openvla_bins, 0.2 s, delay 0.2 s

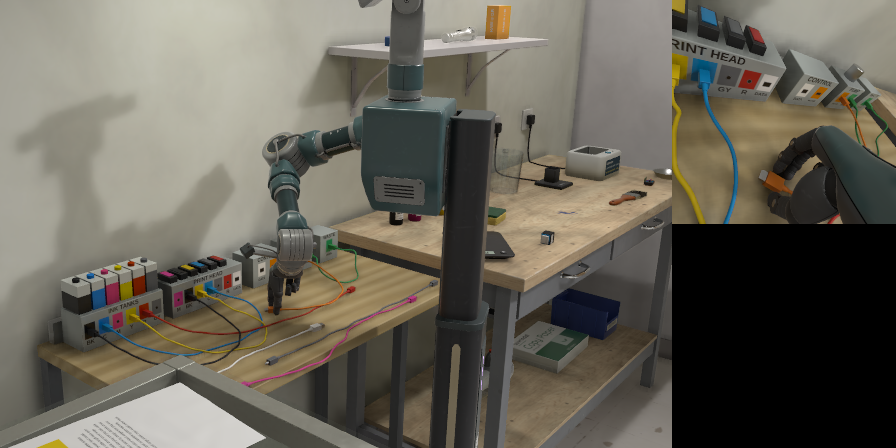R -143 195 1868, -12 94 31, -15 -32 93, 21, tips 15 29 124, 24 65 125, 6 65 125, -10 40 66, -21 39 59. Base. Camera 746, 2 -96 -29

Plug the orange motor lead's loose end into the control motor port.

128 128 128 128 128 128 0 128 129 128 128 126 128 128 125 128 128 128 128 128 128 128 128 128 128
